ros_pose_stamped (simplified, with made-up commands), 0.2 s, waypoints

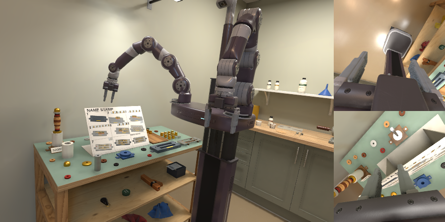R 341 -590 1172, 6 -19 -98, -87 48 -15, 36. L 275 231 1193, -1 0 -100, 20 -98 0, 94. Base. Camera 915 606 1363, -68 -72 -18, -74 67 10
right_pose: {position: {x: 0.3412, y: -0.5901, z: 1.1716}, orientation: {x: 0.502, y: -0.859, z: 0.100, w: 0.022}}
right_gripper: {position: 0.0362}
left_pose: {position: {x: 0.2749, y: 0.2310, z: 1.1928}, orientation: {x: -0.995, y: -0.099, z: 0.005, w: 0.001}}
left_gripper: {position: 0.0940}
base: {forward: 0.0000, left: 0.0000, turn_left: 0.000}

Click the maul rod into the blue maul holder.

right_pose: {position: {x: 0.3177, y: -0.6352, z: 1.1593}, orientation: {x: 0.564, y: -0.819, z: 0.095, w: 0.052}}
